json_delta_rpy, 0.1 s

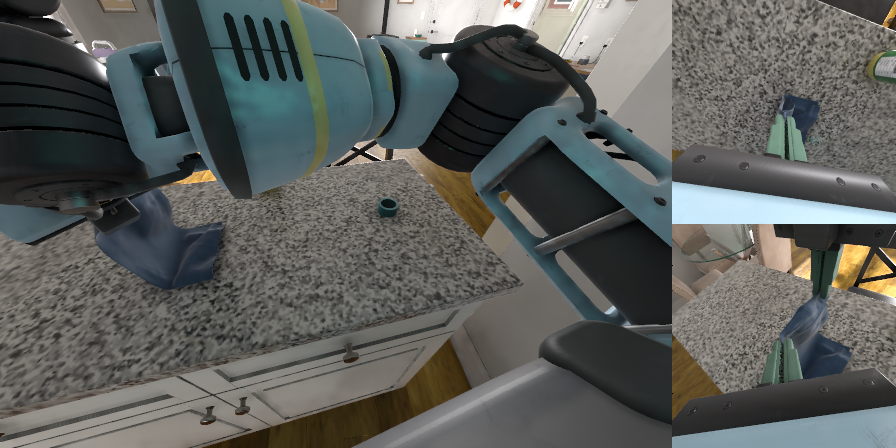R 510 186 1077, 61 50 -61, 63 -78 0, 2. L 630 186 1074, 0 -1 -100, -5 -100 1, 2. Camera 213 -26 1252, 69 -23 -69, -32 -95 0

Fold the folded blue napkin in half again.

{"right": {"position": {"x": -0.1, "y": 12.7, "z": -14.4}, "rotation": {"roll": 1.0, "pitch": -0.8, "yaw": 2.5}}, "left": {"position": {"x": -0.1, "y": 13.3, "z": -14.2}, "rotation": {"roll": 0.0, "pitch": 0.1, "yaw": 0.5}, "grip": 0.01}}
